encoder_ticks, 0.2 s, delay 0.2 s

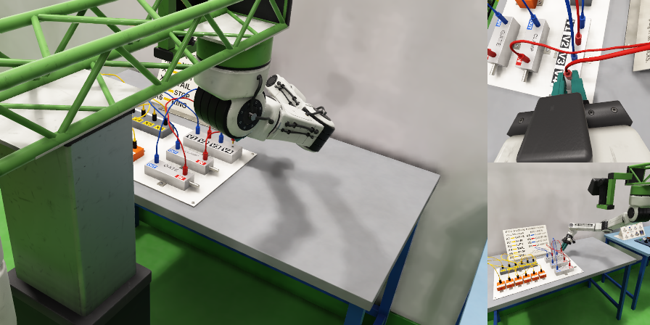R joints 16 61 -79 66 102 -69 -72, 880 278 940, -24 67 -70, 94 34 0, 15. Torso joints 548. Base. Camera -507 -481 1813, 75 39 -53, 51 -86 8
2235,2740,1152,2796,3209,1263,1228,15,548,0,0,2048

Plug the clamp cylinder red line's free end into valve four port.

2225,2731,1161,2767,3214,1259,1204,0,548,0,0,2048
